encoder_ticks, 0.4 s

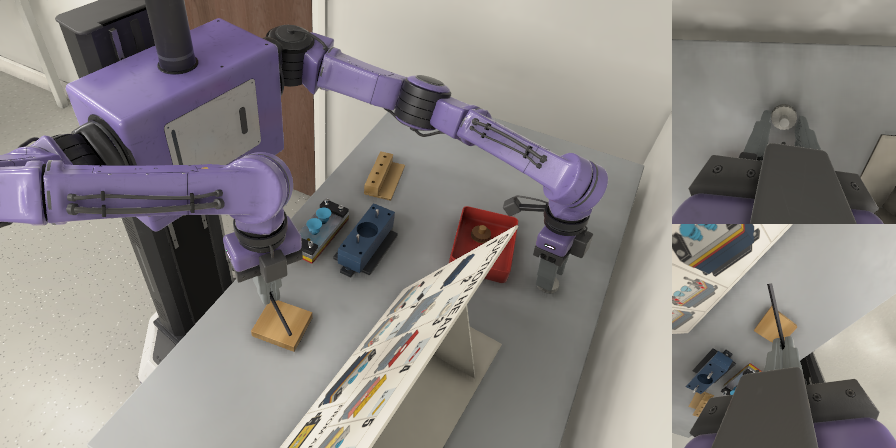R joints 143 42 53 116 97 94 -129, 420 -156 146, -1 0 -100, -37 -93 0, 4. L joints 82 22 114 40 -77 -111 53, 701 266 30, 12 0 -99, 3 -100 0, 36. Torso joints 637. Base. Camera 819 -470 808, -45 53 -72, 75 66 1
3674,2527,2652,3369,3152,3118,580,4,2978,2294,3349,2506,1169,785,2655,36,637,0,0,2048

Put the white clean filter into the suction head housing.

3674,2527,2652,3369,3152,3118,580,0,2979,2290,3349,2500,1167,789,2652,0,637,0,0,2048
